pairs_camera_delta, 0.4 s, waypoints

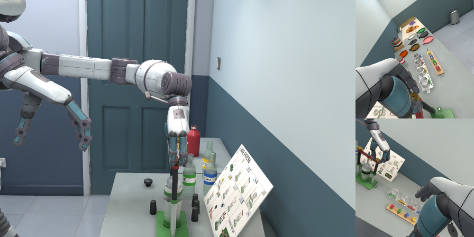R -281 48 798, -4 97 25, 100 3 7, 119, tips 21 -14 152, 30 130 154, 6 130 155. L -10 129 1150, -4 97 25, -21 -25 94, 18, tips 23 -38 153, 30 -76 154, 6 -78 154. Base. Camera 702, 4 -97 -25

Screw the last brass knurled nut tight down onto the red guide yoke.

R: position x=+1 y=+0 z=+0 rotation rx=+0.0 ry=+0.0 rz=+0.1 | L: position x=+2 y=+0 z=+2 rotation rx=-1.6 ry=+31.9 rz=+8.1 grip=-15 thumb thumb_x=+0 thumb_y=-20 thumb_z=-6 index index_x=-1 index_y=+11 index_z=-4 middle middle_x=+0 middle_y=+7 middle_z=-3 | base forward=+0 left=+0 turn_left=+0.0
